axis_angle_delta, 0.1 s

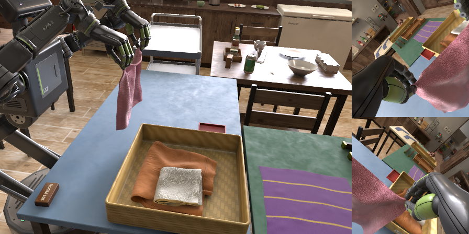R 463 -151 325, 20 2 -98, 97 11 20, 0, tips 15 44 121, 21 59 125, 4 55 123, -12 54 122, -28 56 109. L 468 64 320, 18 -5 -98, -93 32 -19, 0, tips 15 -42 123, 21 -57 126, 4 -54 124, -12 -50 122, -28 -53 109. Base. Camera 741 -1005 667, -9 85 -52, 99 13 5

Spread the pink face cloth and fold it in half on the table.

right position: 2.5 4.2 -0.1; rotation: 0.16 -0.91 0.38 1.4; thumb: 0.2 0.7 -0.3; index: -0.1 -0.8 -0.3; middle: 0.0 0.0 0.0; ring: 0.0 0.0 0.0
left position: 2.4 4.5 -0.1; rotation: -0.34 -0.88 0.33 1.6; thumb: 0.2 -1.2 -0.5; index: -0.1 1.0 -0.3; middle: 0.0 0.2 -0.1; ring: 0.0 0.0 0.0; little: 0.0 0.0 0.0
